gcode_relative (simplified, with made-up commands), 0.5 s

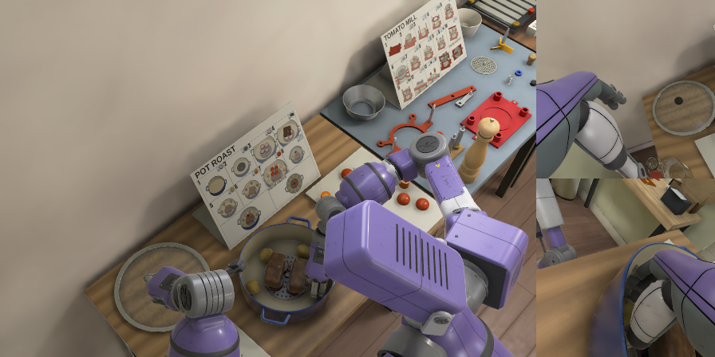R 381 -92 766, -1 0 -100, -29 96 0, 45, tips 15 16 125, 24 76 125, 7 77 126, -10 42 60. L 499 274 1167, 0 0 -100, -100 0 0, 96, tips 15 12 123, 23 -106 124, 6 -106 125, -10 -40 67. Base. Camera 86 533 2196, 35 -47 -81, -81 -59 -1

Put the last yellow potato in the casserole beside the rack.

T1 G91 G1 X2.2 Y-8.7 Z55.5 A0.0 B0.0 C-1.0 S44.5
T1 M100 (ring) 0.0 -1.2 4.2
